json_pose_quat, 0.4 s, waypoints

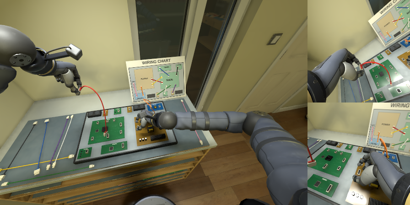R 489 39 99, -5 58 -81, 100 9 1, 20, tips 15 22 124, 16 72 125, 7 43 74, -10 40 66, -22 39 59. L 505 237 349, 2 0 -100, -100 -9 -2, 8, tips 14 -31 124, 15 -64 126, 7 -45 62, -10 -43 56, -22 -42 51. Base. Camera 131 -9 627, 70 -8 -71, -11 -99 0
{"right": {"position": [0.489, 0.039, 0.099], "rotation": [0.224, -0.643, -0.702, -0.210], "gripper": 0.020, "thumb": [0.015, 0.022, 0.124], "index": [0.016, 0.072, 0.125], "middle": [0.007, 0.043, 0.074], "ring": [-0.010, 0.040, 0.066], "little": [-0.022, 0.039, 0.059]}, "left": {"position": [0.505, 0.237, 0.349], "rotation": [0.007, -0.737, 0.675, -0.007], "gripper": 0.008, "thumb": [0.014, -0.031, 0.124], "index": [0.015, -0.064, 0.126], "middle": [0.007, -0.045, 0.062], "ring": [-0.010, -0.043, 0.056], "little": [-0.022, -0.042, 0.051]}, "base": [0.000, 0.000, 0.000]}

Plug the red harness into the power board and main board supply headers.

{"right": {"position": [0.488, 0.039, 0.099], "rotation": [0.230, -0.643, -0.700, -0.211], "middle": [0.007, 0.043, 0.073]}, "left": {"position": [0.512, 0.211, 0.338], "rotation": [-0.002, -0.735, 0.678, 0.001], "gripper": 0.000, "thumb": [0.015, -0.041, 0.122], "index": [0.017, -0.054, 0.123], "little": [-0.021, -0.041, 0.052]}}
